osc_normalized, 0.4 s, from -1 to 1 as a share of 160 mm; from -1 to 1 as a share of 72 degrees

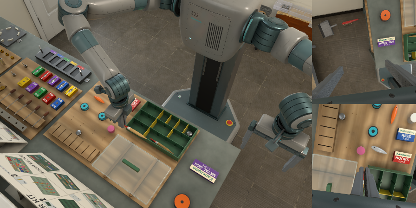R 592 -105 92, 0 -6 -100, -100 -5 0, 5. L 494 422 258, 0 0 -100, 0 -100 0, 128. Base. Camera 975 352 1053, -46 -34 -82, -57 82 -1

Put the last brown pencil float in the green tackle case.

[-0.221, 0.471, -0.040, -0.022, -0.002, 0.001, 0.91, 0.000, 0.000, 0.000, 0.000, 0.000, 0.000, -1.00, 0.000, 0.000, 0.000]
